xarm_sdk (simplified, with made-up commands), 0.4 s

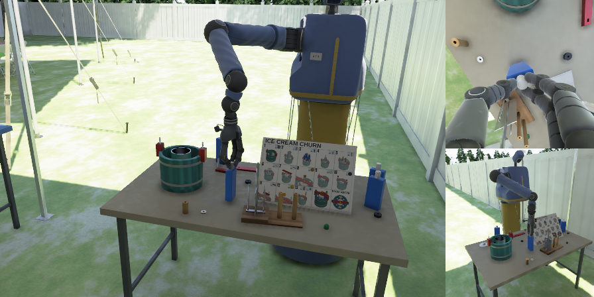R 906 -292 194, -5 1 -100, -94 35 5, 9, tips 0 -15 176, 15 18 178, -15 14 177. Base. Camera 2351 190 822, -88 -32 -35, -34 94 1
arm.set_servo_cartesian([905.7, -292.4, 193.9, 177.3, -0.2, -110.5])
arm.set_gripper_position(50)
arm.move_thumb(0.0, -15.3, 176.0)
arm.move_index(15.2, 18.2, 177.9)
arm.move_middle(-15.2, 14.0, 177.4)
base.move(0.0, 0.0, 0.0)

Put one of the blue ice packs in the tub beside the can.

arm.set_servo_cartesian([903.6, -302.8, 289.7, 177.3, -0.5, -115.3])
arm.set_gripper_position(0)
arm.move_thumb(0.0, 0.7, 169.0)
arm.move_index(15.2, 4.6, 172.9)
arm.move_middle(-15.2, 3.5, 173.4)
